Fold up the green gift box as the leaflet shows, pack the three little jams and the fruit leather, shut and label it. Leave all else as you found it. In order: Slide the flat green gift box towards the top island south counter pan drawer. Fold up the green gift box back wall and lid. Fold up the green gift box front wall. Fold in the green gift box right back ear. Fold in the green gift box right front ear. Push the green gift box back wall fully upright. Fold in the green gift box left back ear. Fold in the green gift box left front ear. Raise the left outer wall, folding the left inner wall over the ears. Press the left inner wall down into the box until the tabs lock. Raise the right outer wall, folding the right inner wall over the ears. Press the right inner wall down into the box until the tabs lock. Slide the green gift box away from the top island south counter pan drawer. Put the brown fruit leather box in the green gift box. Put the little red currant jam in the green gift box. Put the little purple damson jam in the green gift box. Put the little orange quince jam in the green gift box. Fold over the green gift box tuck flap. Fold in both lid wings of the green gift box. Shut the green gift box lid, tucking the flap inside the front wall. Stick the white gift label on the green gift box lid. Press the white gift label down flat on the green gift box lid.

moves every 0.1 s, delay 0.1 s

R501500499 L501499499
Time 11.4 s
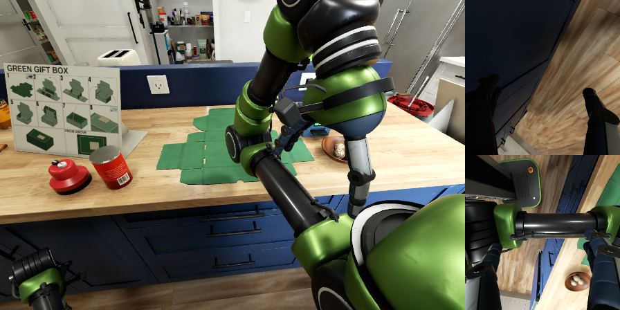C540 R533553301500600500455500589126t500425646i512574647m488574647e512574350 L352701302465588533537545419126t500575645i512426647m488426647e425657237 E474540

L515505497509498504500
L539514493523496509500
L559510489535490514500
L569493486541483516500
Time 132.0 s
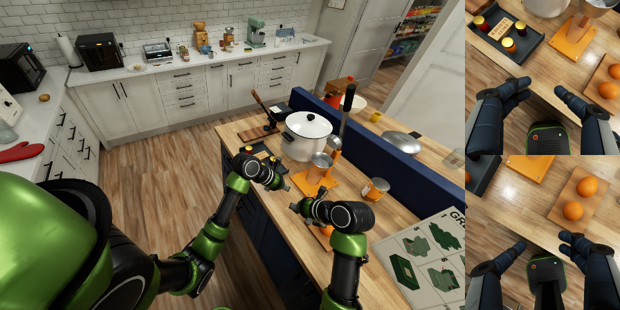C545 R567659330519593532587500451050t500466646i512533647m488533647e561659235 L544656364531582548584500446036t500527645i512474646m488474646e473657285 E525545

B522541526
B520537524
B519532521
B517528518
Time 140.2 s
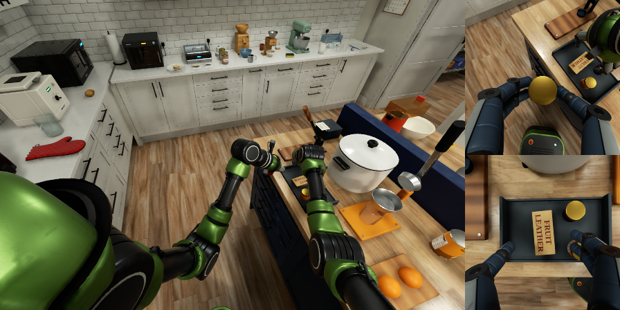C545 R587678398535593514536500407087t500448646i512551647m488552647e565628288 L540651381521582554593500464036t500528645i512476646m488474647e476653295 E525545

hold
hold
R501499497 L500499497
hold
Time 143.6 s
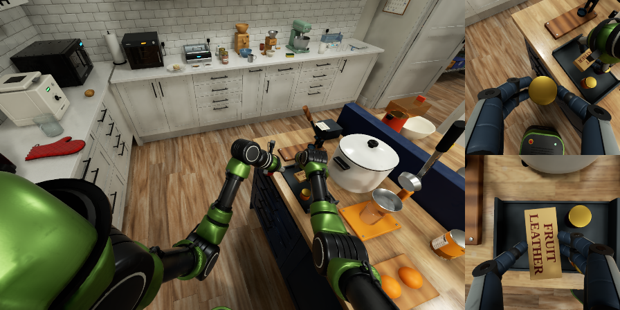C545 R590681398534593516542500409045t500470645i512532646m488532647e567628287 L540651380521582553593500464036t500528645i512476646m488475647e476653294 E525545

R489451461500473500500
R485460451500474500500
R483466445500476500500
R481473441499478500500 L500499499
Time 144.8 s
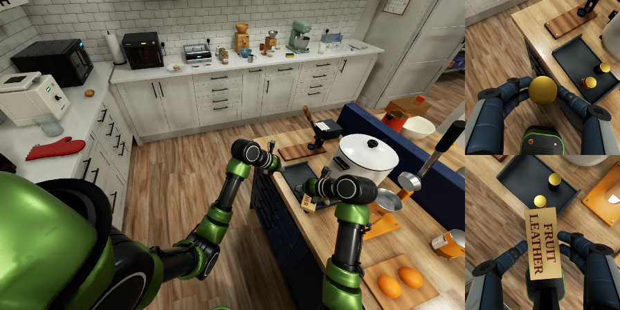C545 R573655345516592535591500458045t500470645i512532646m488532647e566654252 L540651380521582553593500464036t500528645i512476646m488475647e476653295 E525545

R492499477499495500500
R497500492
hold
hold
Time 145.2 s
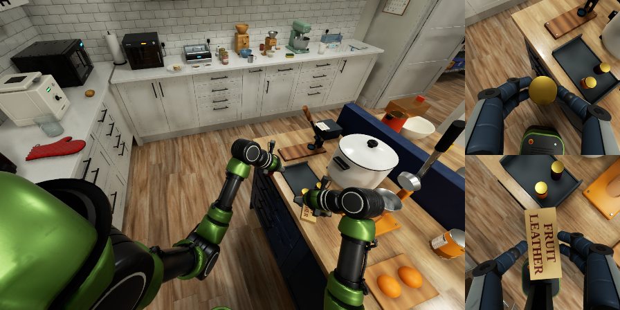C545 R571655337514592535593500464045t500470645i512532646m488532647e564657245 L540651381521582553593500464036t500528645i512476646m488475647e476653295 E525545

hold
hold
hold
R499500499
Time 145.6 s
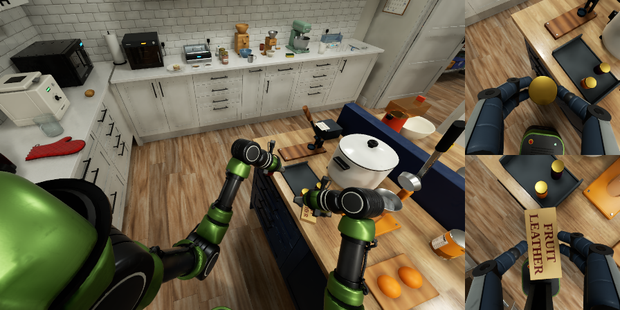C545 R571655337514593535593500464045t500470645i512532646m488532647e564657245 L540651381521582553593500464036t500528645i512476646m488475647e476653295 E525545

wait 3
R500499499
hold
hold
B499499499
B497496497
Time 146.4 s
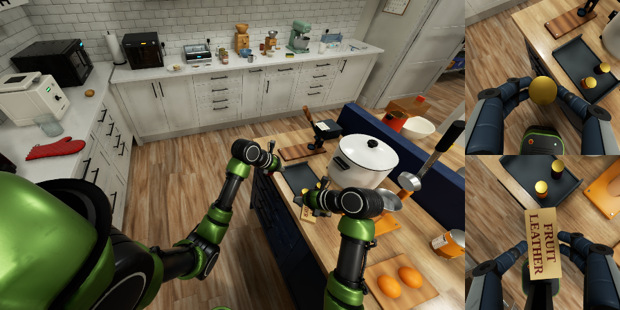C545 R571655337514593535593500464045t500470645i512532646m488532647e564657245 L540651381521582553593500464036t500528645i512476646m488475647e476653295 E525545

L500499498 B494491494
B491486491
B488481487
B484477484
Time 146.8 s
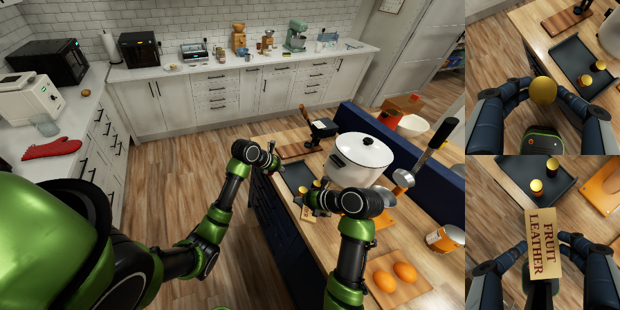C545 R571655336514593535593499464045t500470645i512532646m488532647e565657243 L540651380521582553593500464036t500528645i512476646m488475647e477653293 E525545

B481473481
B478469478
B476465475
B473461472
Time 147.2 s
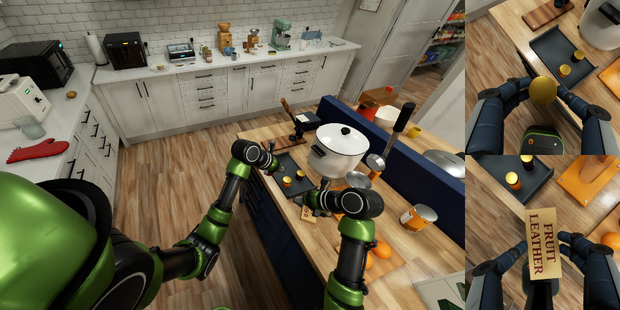C545 R571655336514593535593500464045t500470645i512532646m488532647e565657244 L540651380521582553593500464036t500528645i512476646m488475647e476653294 E525545

B471458469
B468455467
B466452465
B464449464
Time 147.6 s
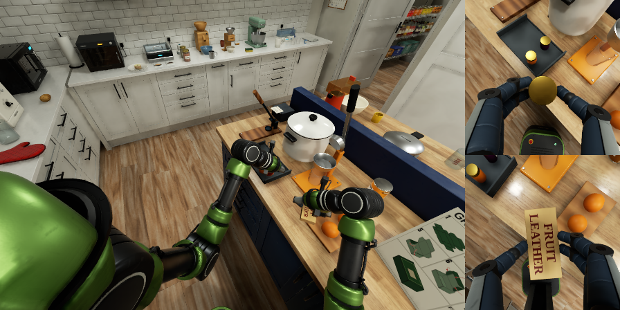C545 R571655336514593535593500464045t500470645i512532646m488532647e564657244 L540651380521582553593500464036t500528645i512476646m488475647e476653294 E525545

B462447462
B460445460
B459443458
B458442458
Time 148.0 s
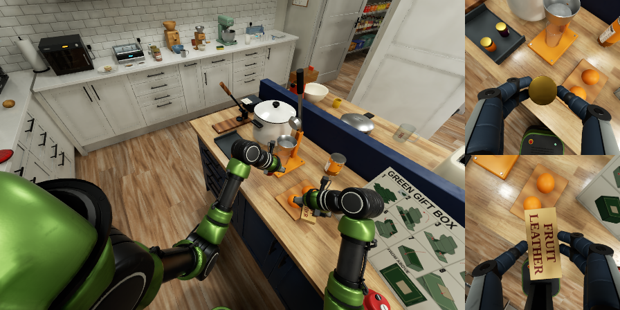C545 R571655336514593535593500464045t500470645i512532646m488532647e564657244 L540651380521582553593500464036t500528645i512476646m488475647e476653294 E525545

B457441457
B457440457
B457440456
B457440456
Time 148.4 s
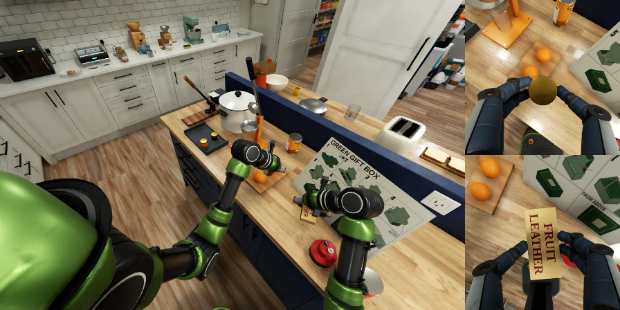C545 R571655336514593535593500464045t500470645i512532646m488532647e564657244 L540651380521582553593500464036t500528645i512476646m488475647e476653294 E525545

B457440457
B457441458
B458442458
L498499499500500499500 B459443458
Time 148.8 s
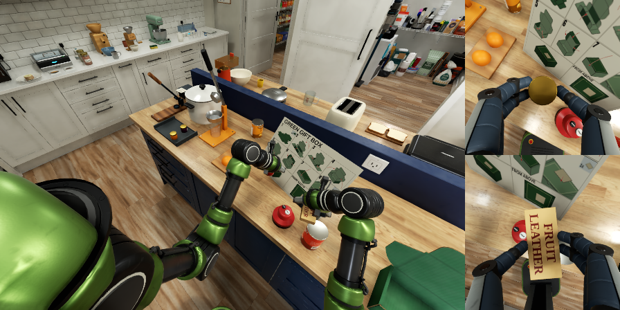C545 R571655337514593535593500464045t500470645i512532646m488532647e564657244 L539651380520582553593500464036t500528645i512476646m488475647e476653294 E525545

L498499499 B461445460
B462448462
B464450464
B466452465
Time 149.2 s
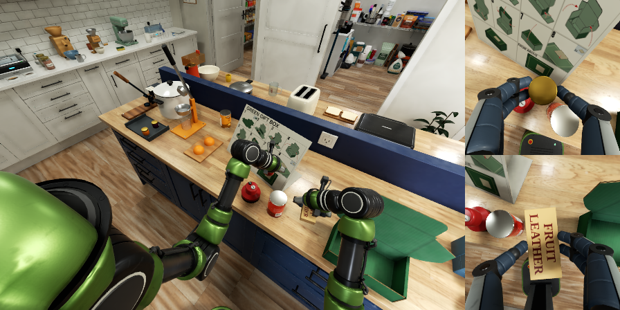C545 R570655337514593535593500464045t500470645i512532646m488532647e564657245 L539651381521582553593500464036t500528645i512476646m488475647e475654295 E525545

B469455467
B471458470
B473462473
B476465475
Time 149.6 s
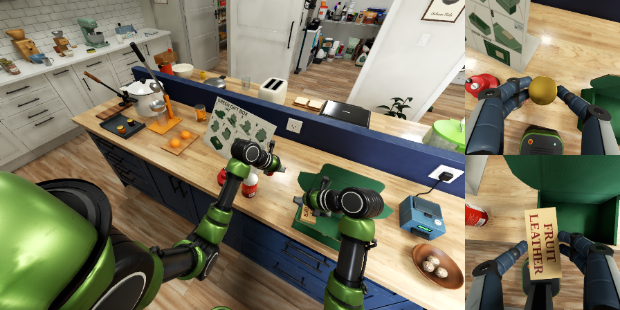C545 R571655337514593535593500464045t500470645i512532646m488532647e564657245 L539651381521582553593500464036t500528645i512476646m488475647e475654295 E525545

B479469478
L498499500 B482474481
B485478484
B488482487
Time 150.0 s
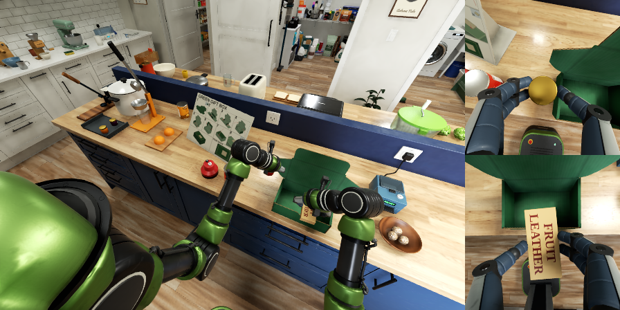C545 R571655337514593535593500464045t500470645i512532646m488532647e564657246 L539651381521582553593500464036t500528645i512476646m488475647e475654295 E525545

B491487491
Rt500508499m500492498 B494492494
hold
hold
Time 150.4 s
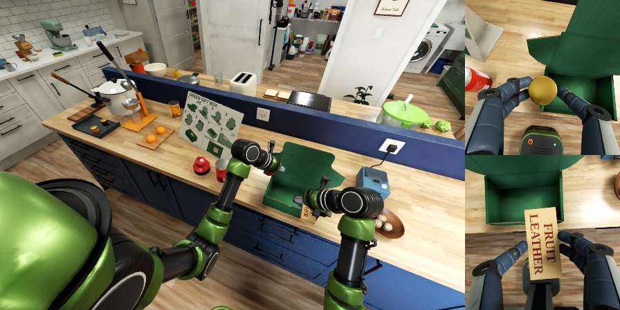C545 R571655337514593535593500464045t500470645i512532646m488532647e564657246 L540651381521582553593500464036t500528645i512476646m488475647e475654296 E525545

hold
hold
hold
hold
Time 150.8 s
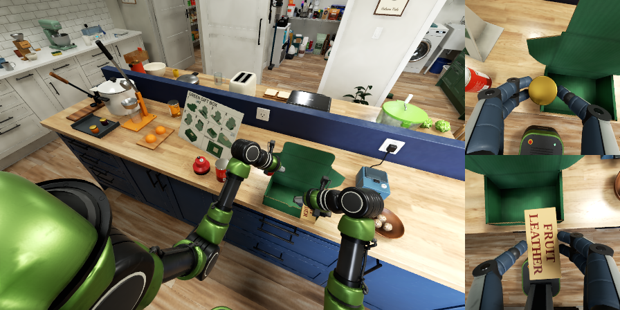C545 R571655337514593535593500464045t500469645i512531646m488531646e565657244 L540651380521582553593499464036t500528645i512476646m488475647e476653294 E525545

hold
hold
hold
R505503518 L500524506500502500500
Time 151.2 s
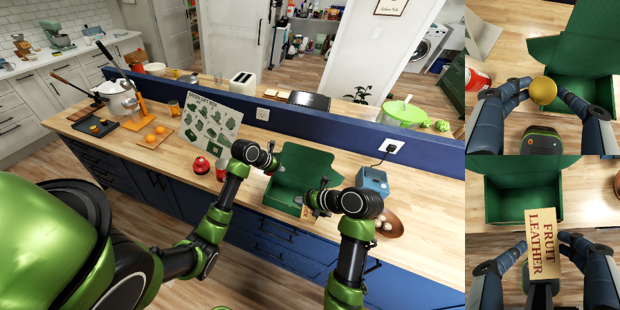C545 R571655337514593535593500464045t500469645i512531646m488531646e564657245 L540651380521582553593500464036t500528645i512476646m488475647e476654295 E525545

R511506537500501500500 L501544511500504500500
R515512551 L501543510
R516516555500502500500 L501524506
R516522553
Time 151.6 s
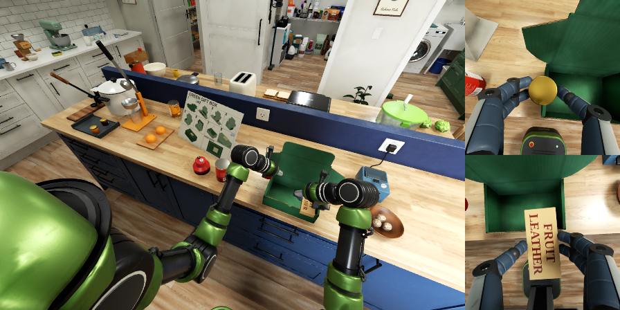C545 R574657347514593535593500463045t500469645i512531646m488531646e566654252 L540661383523582552592500461036t500528645i512476646m488475647e474655293 E525545

R515528549501502500500
R512536540501502500500
R509544530501502500500
R505547517
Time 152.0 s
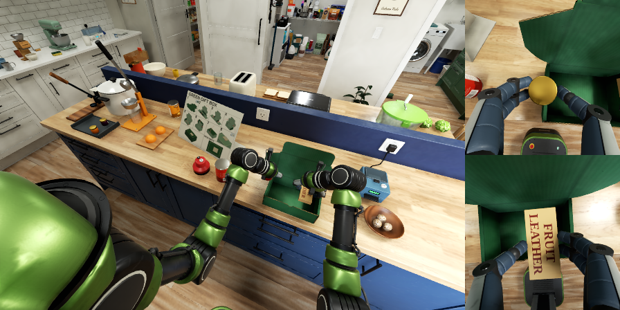C545 R578666363514593534592500461045t500469645i512531646m488531646e568650261 L540664383523582552592500460036t500528645i512476646m488475647e474655292 E525545

R502546507
R500544501
R500542499
R500536499
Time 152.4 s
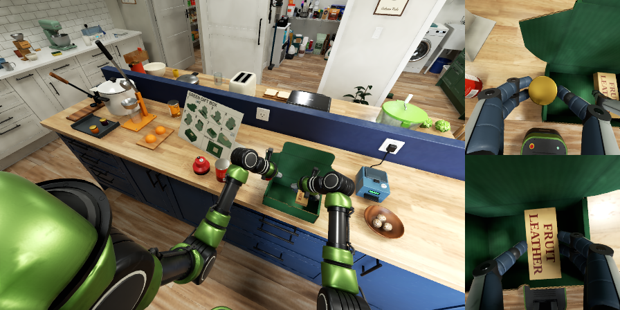C545 R580682368515593534592500460045t500469645i512531646m488531646e568650260 L540664383523582552592500460036t500528645i512476646m488475647e474655292 E525545

R500527499
R500519499
R499515498
R499512498
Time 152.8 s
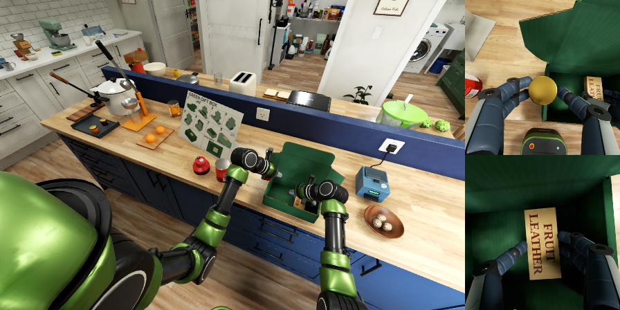C545 R580693368515593534592500460045t500469645i512531646m488531646e568651258 L540663384523582552592500460036t500528645i512476646m488475647e474655292 E525545

R499511498
R500507499
hold
hold
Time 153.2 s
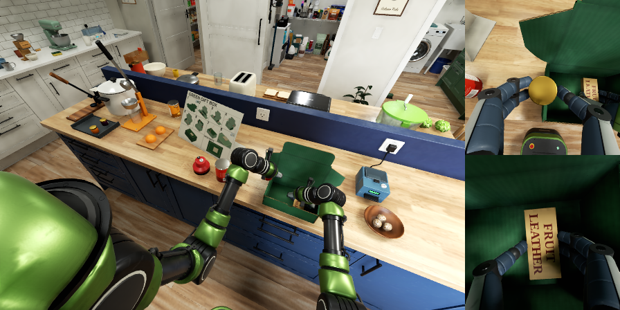C545 R580697368515593534592500460045t500469645i512531646m488531646e568651258 L540663384523582552592500460036t500528645i512476646m488475647e474655292 E525545

hold
hold
hold
L500499500
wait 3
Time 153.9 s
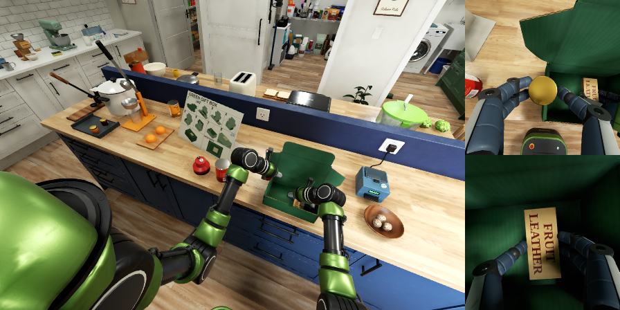C545 R580697368515593534592500460045t500469645i512531646m488531646e568651258 L540663384523582552592500460036t500528645i512476646m488475647e474655293 E525545

Rt500507498i500495499m500495499
Rt500502500i500498500m500498500
Rt500499500i500501500m500501500
Rt500498500i500502500m500502500
Rt500497500i500503500m500504500
Rt500496500i500504500m500505500
Rt500495500i500504500m500507501
Rm500508501
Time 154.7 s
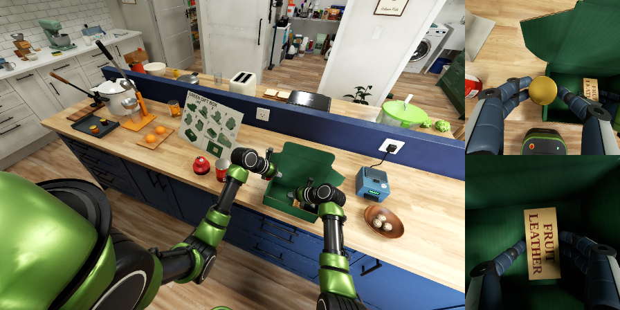C545 R580697368515593534592500460053t500464646i512535646m488533646e568651258 L540663384523582552592500460036t500528645i512476646m488475647e474655293 E525545

Rm500508501
Rm500507501
Rm500506501
R500494499m500506500
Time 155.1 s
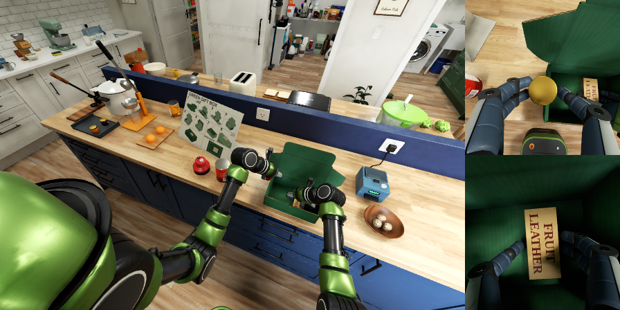C545 R580697368515593534592500460059t500462646i512537646m488538646e568651258 L540663384523582552592500460036t500528645i512476646m488475647e474655293 E525545

R500486499m500505500
R500471499m500501500
R501459499m500497500 L503499498
R505449496m500496500 L520500497
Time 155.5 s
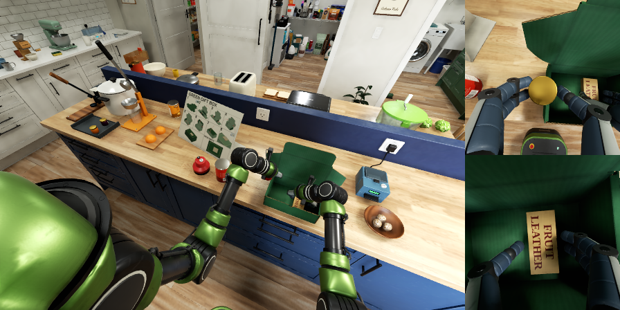C545 R580691368515593534592500460061t500462646i512537646m488542647e568651258 L540664384523582552592500460036t500528645i512476646m488475647e474655292 E525545

R513446493m500496500 L540501495
R529450486 L556503493
R545459479 L562505492
R557470472 L561512492
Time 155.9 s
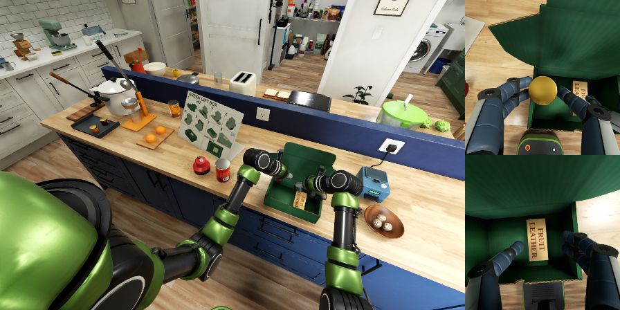C545 R586674366515593535592500460059t500462646i512537646m488538647e570650260 L554665383523582552592500461036t500528645i512476646m488475647e479653294 E525545

R559480471 L555518492
R543488478 L537528494501501500500
R522494488 L519536496
L505542498
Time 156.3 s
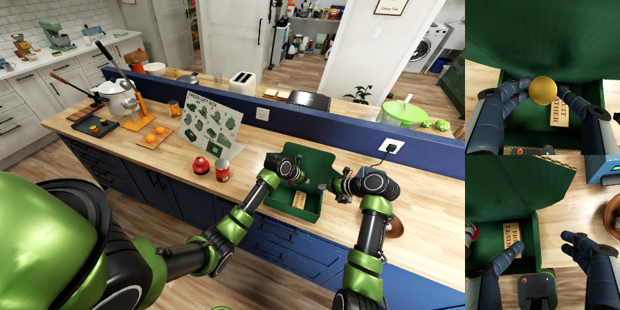C545 R603668358514593535592501460059t500462646i512537646m488538647e576649259 L570672381522582553592500460036t500528645i512476646m488475647e486650296 E525545

L498543499
L497537499
L498529499
L499521499
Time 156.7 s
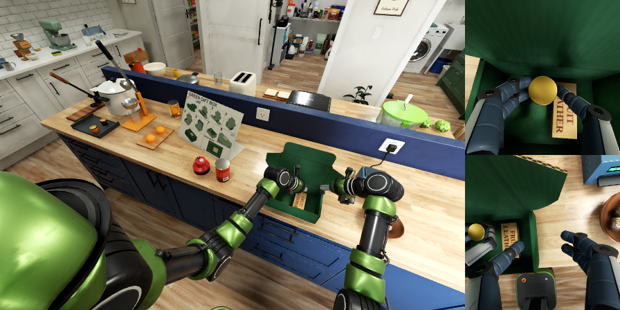C545 R604668357515593534592500460059t500462646i512537646m488538647e578649259 L571686381523582553592500460036t500528645i512476646m488475647e486651294 E525545

L500516499
L499513499
L499511499
R499499499 L499507499
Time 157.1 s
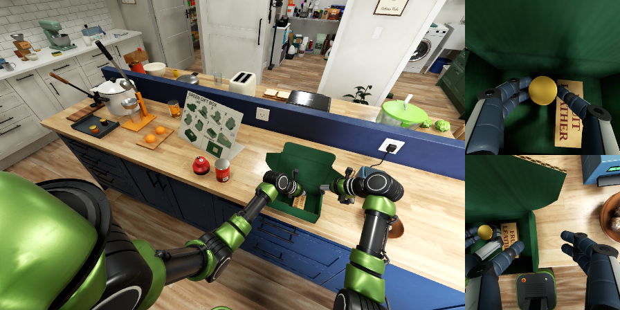C545 R604668358515593534592500460059t500462646i512537646m488538647e577649259 L571692381523582553592500460036t500528645i512476646m488475647e485651293 E525545

L499503499
hold
hold
hold
hold
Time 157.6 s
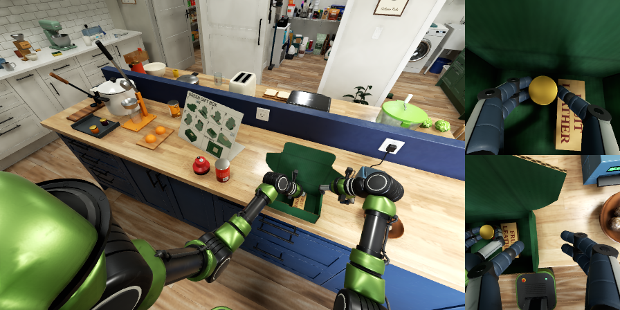C545 R604668358515593534592500460059t500462646i512537646m488538647e578649259 L571693381523582553592500460036t500528645i512476646m488475646e485651294 E525545

R499499500
hold
hold
Lt500496500i500503500m500504499
Lt500501500i500501500m500501500
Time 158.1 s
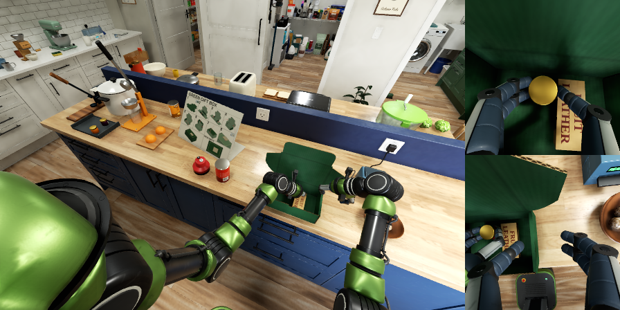C545 R604668358515593534592500460059t500462646i512537646m488538647e578649259 L571693381523582553592500460036t500528645i512476646m488475646e485651293 E525545

Lt500501500i500498500m500498500
Lt500502500i500497500m500497500
Lt500503500i500496500m500496500
Lt500505500i500493500m500494500
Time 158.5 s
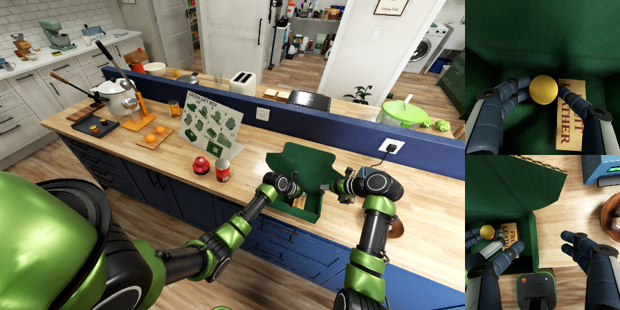C545 R604668358515593534592500460059t500462646i512537646m488538647e578649259 L571693381523582553592500460041t500531645i512474647m488473647e485651293 E525545

hold
Lt500501500
hold
hold
R488497494499499500500 L499496499
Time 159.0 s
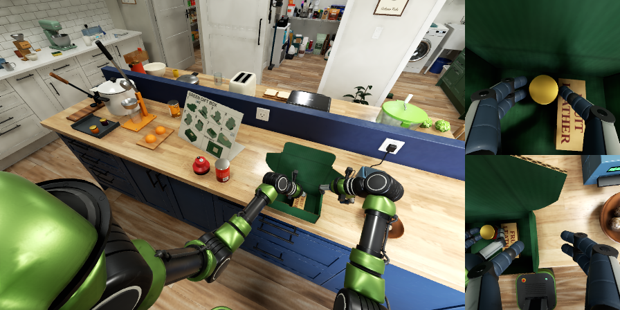C545 R604668358515593534592500460059t500462646i512537646m488538647e578649259 L571693381523582553592500460050t500534645i512467647m488467647e485652293 E525545

R468492484497497501500 L499490499
R450488475496494501500 L499480499
R439486469495493502500 L499469499
R436485468494493502500 L498458500499500500500
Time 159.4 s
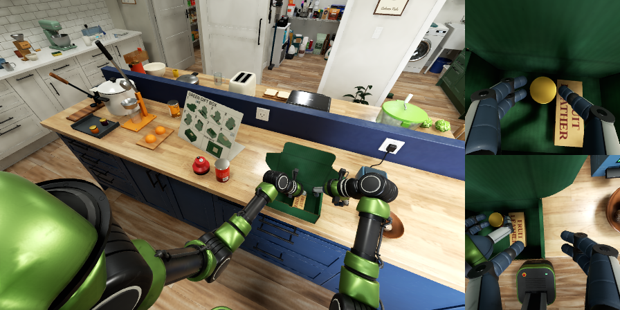C545 R593665352513594532593500464059t500462646i512537646m488538647e574651256 L571689381523582553592500460050t500534645i512467647m488467647e485651293 E525545

R436485467494493502500 L497452500498499500500
R447487473495494502500 L490449502496498501500
R467492483 L477449506495497502500
L463452510494497503500
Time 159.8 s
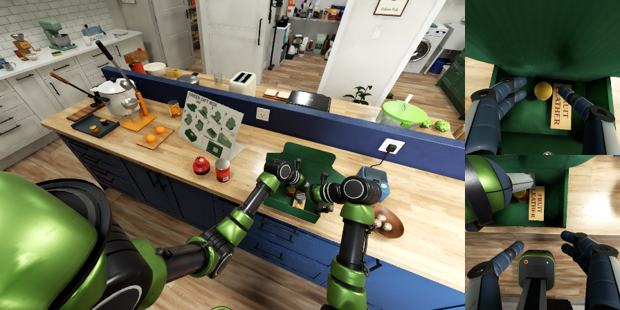C545 R574661342509596527596499471059t500461646i512537646m488538647e568654252 L569674382522583551592499461050t500534645i512467647m488467647e486650296 E525545

L452459512493497503500
L444467514493497503500
L439474515494498503500
L436480515495498503500
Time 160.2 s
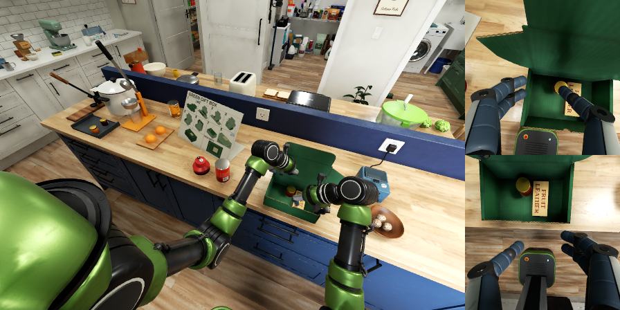C545 R572661341508596527596500472059t500462646i512537646m488538647e566654251 L553660386518588545593499464050t500534645i512467647m488467647e484649301 E525545

L435485515496498502500
L435489516496498502500
L434492516496498502500
L446495513496498502500
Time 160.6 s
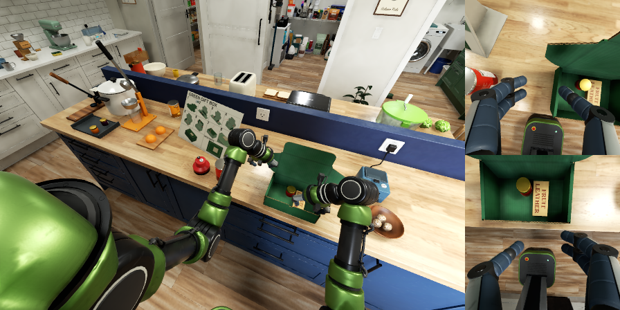C545 R572660341508596527596500472059t500462646i512537646m488538647e567654251 L531656391515590541594500466050t500534645i512467647m488467647e477649305 E525545

L466497508
hold
hold
hold
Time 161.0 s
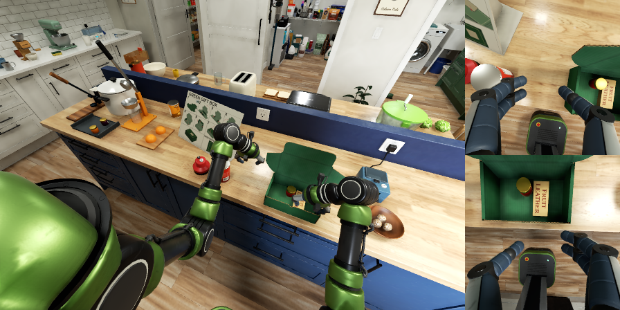C545 R572660341508596527596500472059t500461646i512537646m488538647e567654251 L520655394514591538595500467050t500534645i512467647m488467647e473648307 E525545

hold
hold
hold
B501501501
B503504503
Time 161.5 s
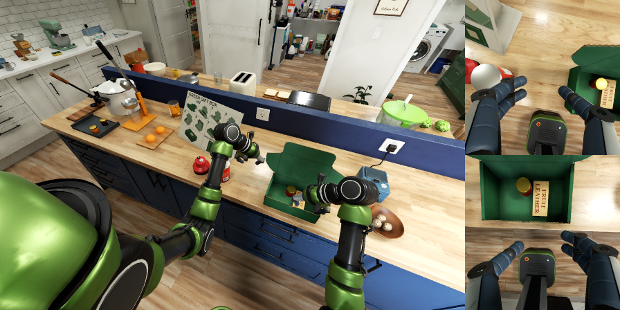C545 R572660341508596527596500472059t500461646i512537646m488538647e567654251 L520655394513591538595500468050t500534645i512467647m488467647e472648307 E525545

B506509506
B510515509
B513520513
B516525517
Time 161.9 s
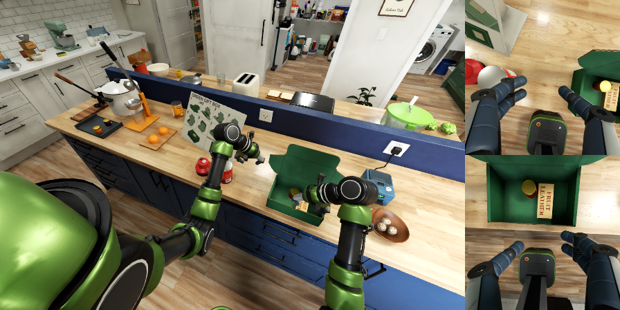C545 R572660342508596527596500472059t500462646i512537646m488538647e566654253 L520654394513591538595500468050t500534645i512467647m488467647e472648309 E525545

B519529520
L498500499 B522533522
B524537525
B527542528
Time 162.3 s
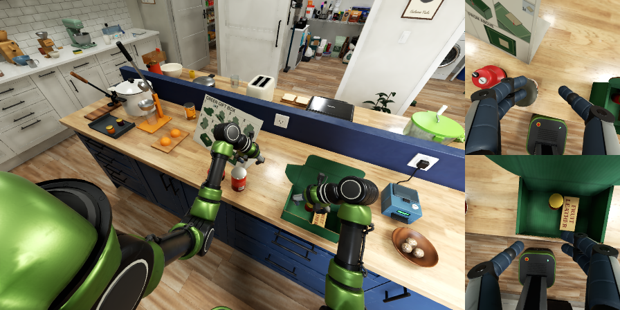C545 R572660342508596527596500472059t500462646i512537646m488538647e567654252 L520655394513591538595500468050t500534645i512467647m488467647e472648308 E525545

B529545530
B531549532
B533552535
B534555537
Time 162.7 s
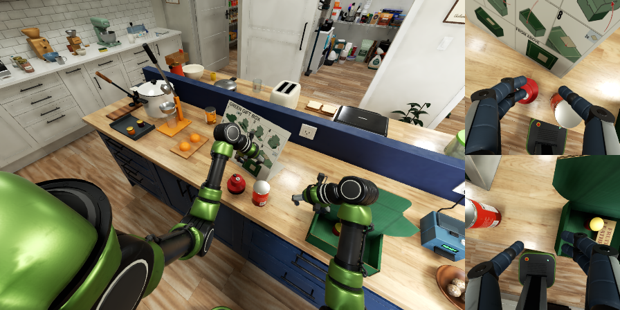C545 R572661341508596527596500472059t500462646i512537646m488538647e566654252 L520655394513591538595500468050t500534645i512467647m488467647e472648308 E525545

B535556538
B537558539
B538560540
B539562541
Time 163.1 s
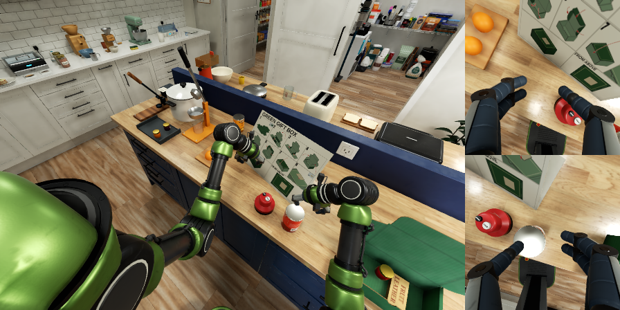C545 R572660341508596527596500472059t500462646i512537646m488538647e566654251 L520655393513591538595500468050t500534645i512467647m488467647e472648307 E525545

B539562541
B539563542
B539563542
B539562541
